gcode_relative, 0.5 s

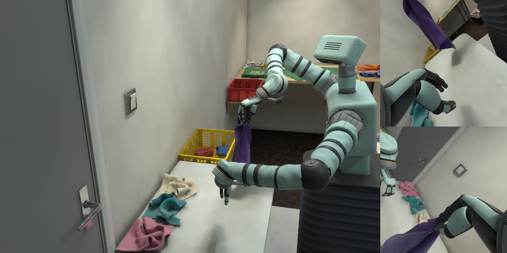R 436 96 465, 24 11 -96, 88 40 26, 0, tips 10 25 104, 17 37 104, 6 39 106. L 459 355 241, 1 -4 -100, -34 94 -4, 32, tips 13 -17 104, 18 -61 105, 3 -62 105. Base. Camera 214 1523 997, 28 -89 -36, -96 -29 -3

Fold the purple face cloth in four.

T1 G91 G1 X-34.1 Y-20.4 Z-4.5 A-1.6 B3.8 C-0.6 S0.3
T2 G91 G1 X0.0 Y0.0 Z0.0 A0.0 B0.0 C0.0 S31.9
